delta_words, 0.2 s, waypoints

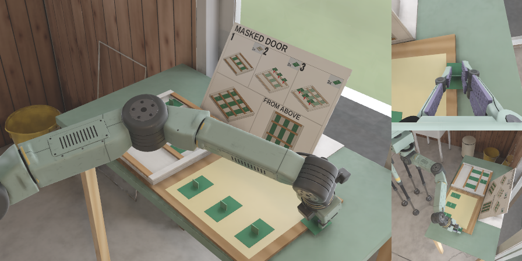R 286 817 812, 26 85 46, 61 23 -76, 21. Camera 854, 0 58 82, 100 1 0

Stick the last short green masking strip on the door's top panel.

R right 1 up 20 tipnear 3 tipright 2 close 21
